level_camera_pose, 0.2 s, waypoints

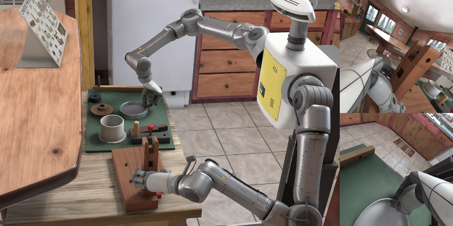R -51 1123 1914, -30 95 -8, 92 31 24, 0, tips 17 43 133, 18 56 133, 7 47 75, -11 44 66. L -16 1027 1300, -21 43 88, 97 1 22, 72, tips 11 -7 134, 25 -95 135, 6 -95 135, -12 -96 131. Base. Camera 1163, 3 52 86, 100 -5 0
R487781728470595492592531524000t500500500i500500500m500500500r500500500 L496757575479543588597501522072t500500500i500500500m500500500r500500500 B500500500

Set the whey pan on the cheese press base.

R489774726470595491591531526000t503528486i505476486m500500497r500500497 L496757575479542588597501522072r500499500
